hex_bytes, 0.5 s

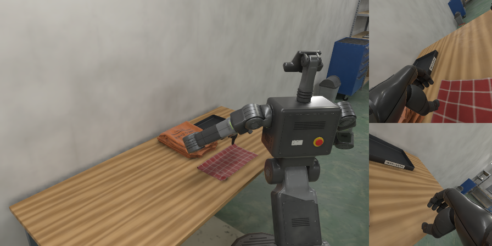R 601 898 1640, -3 95 30, 1 -30 95, 39, tips 15 20 125, 21 74 125, 4 74 125, -12 75 122, -28 77 109. L 328 901 1641, 4 96 28, -16 29 -95, 40, tips 15 -19 124, 21 -74 125, 4 -74 125, -12 -74 122, -28 -77 109. Base. Camera 992, 1 43 90, 100 -2 0

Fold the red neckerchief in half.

AE87237F092A7FE9BB96480080080080080080080080080080080080080080080087B6AA86E69495FBE5949800800800800800800800800800800800800800800800800800800
